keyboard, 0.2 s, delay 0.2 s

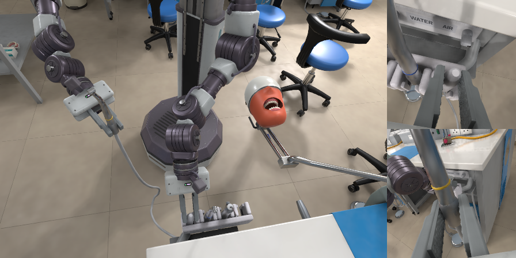R -167 459 301, 68 26 -68, -71 0 -71, 20. L 26 610 125, 12 67 -73, -99 0 -17, 20. Camera 1364, 5 82 57, 100 -5 0

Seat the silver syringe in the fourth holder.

R> x20 L> z13
